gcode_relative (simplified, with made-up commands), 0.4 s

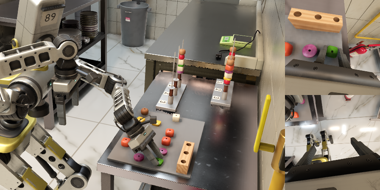R 279 -292 276, 0 0 -100, 0 -100 0, 110. L 561 -158 28, 68 -22 -70, -31 -95 0, 34. Base. Camera 603 -1158 812, -10 88 -46, 99 14 5

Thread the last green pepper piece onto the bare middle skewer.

T2 G91 G1 X-1.9 Y14.0 Z56.9 A0.1 B0.1 C0.2 S31.2
